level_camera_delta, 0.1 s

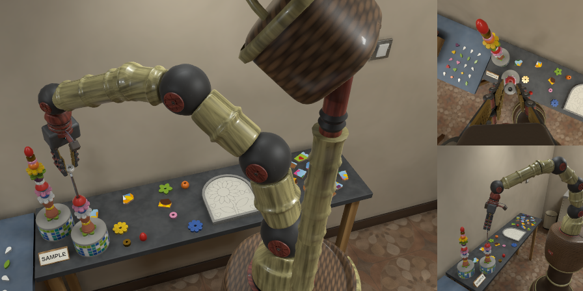R -474 912 1002, -14 98 16, 73 0 68, 29. Base. Camera 2047, -1 64 77, 100 1 0

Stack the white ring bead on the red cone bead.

R502516499501500501490 B500500500
